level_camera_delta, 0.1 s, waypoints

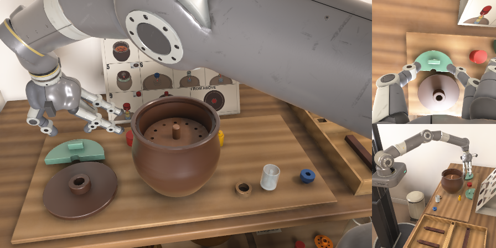R -294 481 608, -3 97 24, 99 0 15, 63, tips 0 -44 176, 30 125 157, 0 42 178, -30 125 157. Base. Camera 1444, 0 61 79, 100 0 0

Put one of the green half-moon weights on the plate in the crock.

R498520502501500501499t500500500i500500500m500500500r500500500 B500500500
